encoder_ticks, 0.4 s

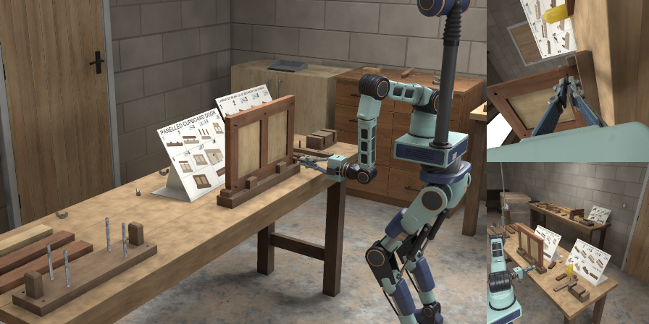R joints -73 69 -1 117 71 -91 95, 418 338 71, 100 2 0, 0 0 -100, 6. Torso joints 348. Base. Camera -825 2538 905, 55 -77 -32, -82 -58 0
1217,2829,2037,3376,2861,1012,3133,6,348,0,0,2048

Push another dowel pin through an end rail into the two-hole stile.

1220,2827,2034,3377,2855,1015,3133,0,348,0,0,2048
